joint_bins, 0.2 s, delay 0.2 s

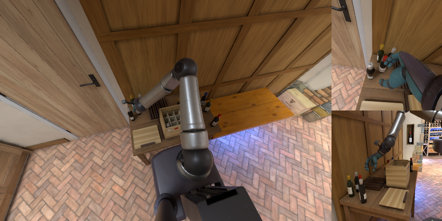R joints 9 64 42 104 45 -38 -29, 576 239 241, 9 39 -92, 97 -24 0, 48, tips 15 15 125, 24 78 126, 6 78 125, -10 40 66, -22 39 60. Torso joints 878. Base. Camera 11 136 991, 53 -14 -84, -26 -97 0

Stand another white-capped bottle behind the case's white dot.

118 139 126 111 131 123 130 128 128 128 128 128 128 128 128 128 128 128 128 128 128 128 128 128 128 128 128
